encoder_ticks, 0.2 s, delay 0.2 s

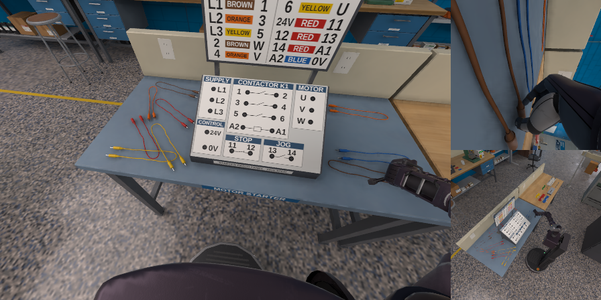R joints 65 62 -112 55 14 -37 63, 482 -629 9, -12 -72 -68, 97 -22 6, 13, tips 9 22 104, 12 57 105, 5 37 62, -8 34 56, -18 33 50. Torso joints 722. Base. Head 6 55. Camera 120 8 583, 58 7 -81, 11 -99 0
2788,2752,777,2674,2209,1626,2764,13,9,22,104,12,57,105,5,37,62,-8,34,56,-18,33,50,722,0,0,2048,2122,2670

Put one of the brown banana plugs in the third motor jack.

2791,2756,777,2680,2216,1626,2756,0,13,29,105,13,48,106,6,37,62,-9,33,56,-17,33,50,721,0,0,2048,2122,2670
